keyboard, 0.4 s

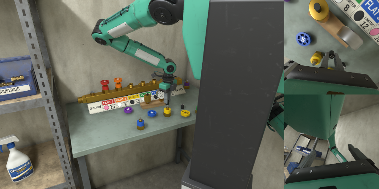R 326 277 664, -75 -60 28, 58 -41 70, 110. L 134 548 1010, 0 100 0, 66 0 75, 18. Base. Camera 609, -1 45 89, 100 2 0

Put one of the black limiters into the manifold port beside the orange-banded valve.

L> a21 r72 w13 q15 x4
